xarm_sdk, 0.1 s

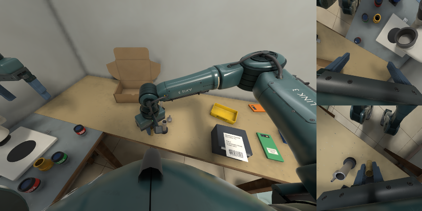R 366 14 55, -1 0 -100, -52 85 1, 19. L 408 431 243, 0 0 -100, 0 100 0, 110. Base. Head -3 46. Camera 110 -4 480, 70 -3 -72, -5 -100 0
right.set_servo_cartesian([366.5, 14.0, 54.6, 179.5, -0.3, -148.4])
right.set_gripper_position(146)
left.set_servo_cartesian([408.2, 430.6, 242.9, 179.9, 0.0, 180.0])
left.set_gripper_position(850)
base.move(0.0, 0.0, 0.0)
head.move(-2.8, 45.7)

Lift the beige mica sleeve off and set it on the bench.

right.set_servo_cartesian([366.6, 14.3, 46.3, 179.4, -0.4, -148.7])
right.set_gripper_position(135)
left.set_servo_cartesian([408.0, 430.6, 242.9, 179.9, 0.0, 180.0])
base.move(0.1, 0.0, 0.0)
